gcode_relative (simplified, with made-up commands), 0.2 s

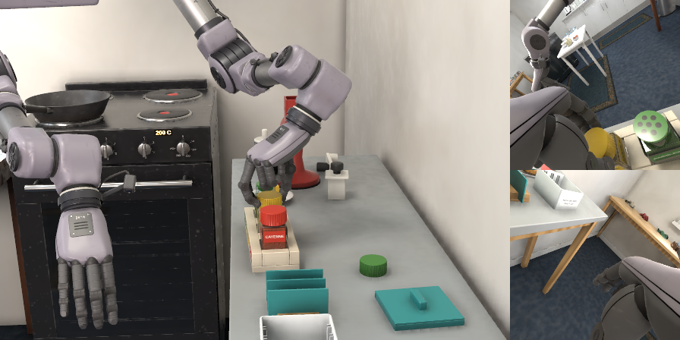R 621 42 861, 0 0 -100, 100 0 0, 96, tips 15 -12 123, 26 105 124, 5 106 125, -16 106 122, -40 102 103. L 465 358 933, 0 0 -100, -5 100 0, 36, tips 19 -22 124, 23 -72 125, 5 -73 124, -12 -43 56, -28 -40 51. Base. Camera 1597 6 1352, -92 26 -30, 28 96 -2

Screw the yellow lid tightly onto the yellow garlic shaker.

T2 G91 G1 X0.4 Y0.2 Z4.9 A0.0 B0.0 C0.5 S21.2
T2 M100 (thumb) -1.8 -0.3 0.9
